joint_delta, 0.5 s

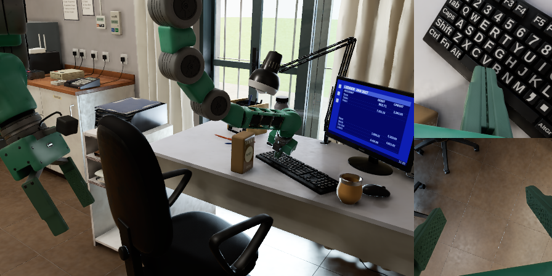R joints 22 -54 32 141 160 121 -98, 281 -257 1012, 43 22 -88, 63 -77 12, 104. L joints 77 7 19 52 -11 -75 -134, 18 799 731, -39 38 -84, 92 9 -39, 0. Torso joints 355. Camera 819 -517 1332, -64 70 -32, 73 68 1

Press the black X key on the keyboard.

R501501501499499502498500 L573553485455529564364501
